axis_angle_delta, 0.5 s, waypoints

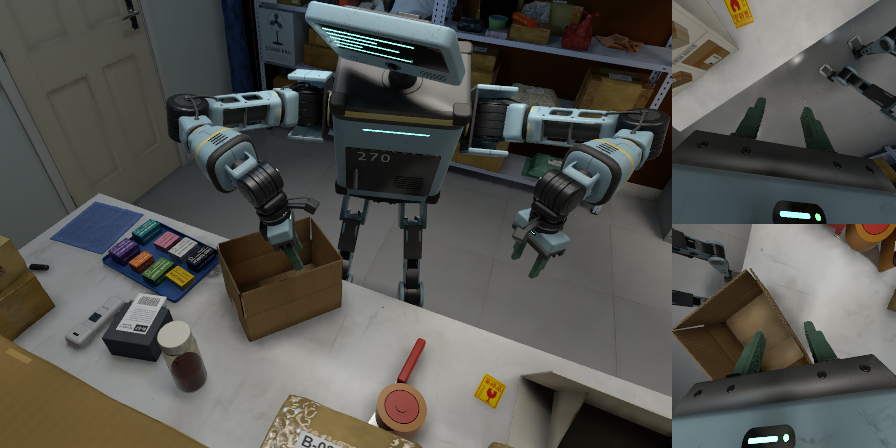R 481 -195 1012, -2 32 -95, 97 24 6, 55. L 422 325 1011, 0 0 -100, -87 -49 0, 50. Base. Camera 1151 -29 1729, -74 -9 -67, -14 99 2

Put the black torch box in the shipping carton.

right position: 0.0 -0.1 -0.1; rotation: 0.97 -0.21 0.13 0.1
left position: 0.0 -0.1 0.0; rotation: 0.85 -0.53 0.01 0.1
base: -1.7 -7.6 -7.0
